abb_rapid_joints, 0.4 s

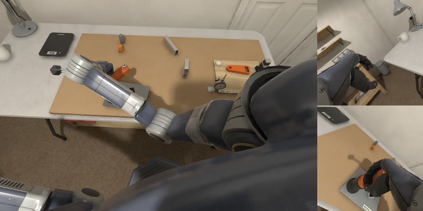R joints -33 39 -2 74 -30 -92 56, 555 4 164, 0 1 -100, 89 -46 -1, 26, tips 15 26 124, 24 67 125, 6 68 125, -10 41 58, -21 41 52. L joints -3 11 46 111 5 -53 -13, 470 486 231, 42 29 -86, -70 -50 -51, 40, tips 15 -19 125, 24 -74 125, 6 -74 126, -10 -40 66, -21 -39 59. Torso joints 620. Base. Head -27 63. Camera 89 -27 708, 40 -21 -89, -46 -89 0
T_ROB_R: MoveAbsJ [-32.8,38.5,-2.3,73.6,-30.2,-92.1,55.8], vmax, fine, tool0;
T_ROB_R: g_MoveTo 25.9;
T_ROB_R: Set_thumb [14.8,26.4,124.0];
T_ROB_R: Set_index [24.0,66.9,124.8];
T_ROB_R: Set_middle [6.1,67.6,124.8];
T_ROB_R: Set_ring [-9.6,40.9,57.6];
T_ROB_R: Set_little [-21.5,40.7,52.1];
T_ROB_L: MoveAbsJ [-2.6,11.2,45.7,111.4,4.8,-52.6,-13.1], vmax, fine, tool0;
T_ROB_L: g_MoveTo 40.1;
T_ROB_L: Set_thumb [15.2,-18.9,124.8];
T_ROB_L: Set_index [23.7,-73.9,125.0];
T_ROB_L: Set_middle [6.3,-74.2,125.8];
T_ROB_L: Set_ring [-9.9,-40.2,66.1];
T_ROB_L: Set_little [-21.1,-39.4,59.5];
Set_torso [620.3];
Set_base [0.0,0.0,0.0];
Set_head [-27.2,63.0];

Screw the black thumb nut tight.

T_ROB_R: MoveAbsJ [-38.5,56.9,5.5,42.1,-41.1,-109.0,101.7], vmax, fine, tool0;
T_ROB_R: g_MoveTo 11.7;
T_ROB_R: Set_thumb [16.9,40.9,120.1];
T_ROB_R: Set_index [22.7,61.1,123.8];
T_ROB_R: Set_middle [6.0,61.6,122.9];
T_ROB_R: Set_ring [-10.6,43.4,55.4];
T_ROB_R: Set_little [-21.1,40.8,51.9];
T_ROB_L: MoveAbsJ [-2.6,11.1,45.7,111.5,4.8,-52.7,-13.0], vmax, fine, tool0;
T_ROB_L: g_MoveTo 40.6;
T_ROB_L: Set_thumb [15.3,-19.6,124.8];
T_ROB_L: Set_index [23.7,-73.9,124.9];
T_ROB_L: Set_middle [6.3,-74.3,125.8];
T_ROB_L: Set_ring [-10.0,-40.4,65.7];
T_ROB_L: Set_little [-21.6,-39.3,58.9];
Set_base [0.0,-0.1,0.0];
